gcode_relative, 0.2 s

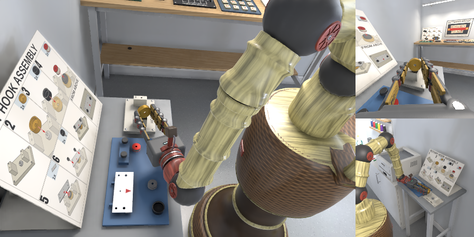R 549 68 73, 50 -86 -10, -87 -50 1, 39. Camera 478 633 658, -3 -70 -71, -99 -9 13

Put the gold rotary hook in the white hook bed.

G91 G1 X-0.8 Y-0.1 Z-2.3 A0.0 B0.0 C0.0 S33.5
